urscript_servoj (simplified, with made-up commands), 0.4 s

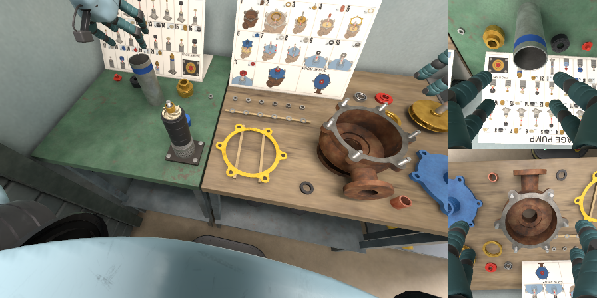R joints 136 61 -102 99 -62 115 132, 402 -299 1120, 0 0 -100, 0 100 0, 112, tips 19 -66 131, 19 66 131, -19 66 131, -19 -66 131. L joints 123 71 -100 104 88 -83 -54, 535 347 1059, 50 1 -86, -5 100 -1, 65, tips 18 41 131, 19 -40 131, -19 -41 131, -19 41 131. Torso joints 603. Base. Camera 120 14 1289, 52 11 -85, 21 -98 0
right: servoj([2.3816, 1.0638, -1.7721, 1.7302, -1.0844, 2.0043, 2.3060])
right: rq_move(0)
right: set_thumb([0.019, -0.066, 0.131])
right: set_index([0.019, 0.066, 0.131])
right: set_middle([-0.019, 0.066, 0.131])
right: set_ring([-0.019, -0.066, 0.131])
left: servoj([2.1488, 1.2366, -1.7510, 1.8172, 1.5413, -1.4422, -0.9381])
left: rq_move(106)
left: set_thumb([0.018, 0.041, 0.131])
left: set_index([0.019, -0.040, 0.131])
left: set_middle([-0.019, -0.041, 0.131])
left: set_ring([-0.019, 0.041, 0.131])
set_torso([0.603])
set_base([0.000, 0.000, 0.0000])

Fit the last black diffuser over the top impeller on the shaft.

left: servoj([1.8900, 1.2133, -1.7360, 1.3317, 1.7591, -1.0713, -1.7454])
left: rq_move(104)
left: set_thumb([0.018, 0.042, 0.131])
left: set_index([0.019, -0.041, 0.131])
left: set_middle([-0.019, -0.040, 0.131])
left: set_ring([-0.019, 0.040, 0.131])
set_base([0.000, 0.000, 0.0005])
